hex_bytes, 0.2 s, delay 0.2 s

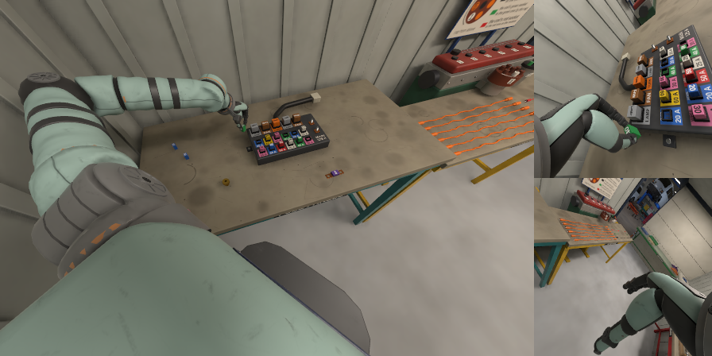R 580 198 -67, 0 100 0, 87 0 50, 81, tips 13 -10 103, 18 89 104, 3 90 105. L -103 447 526, -1 100 0, -48 0 -88, 5, tips 13 -25 104, 13 -48 106, 5 -38 53. Base. Camera 556, -3 84 54, 100 3 0

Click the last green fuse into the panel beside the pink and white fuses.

80080080080080080000080080080080080080080080080091E6FD8007EF7FA9CAFFF800800800800800800800800800800800800
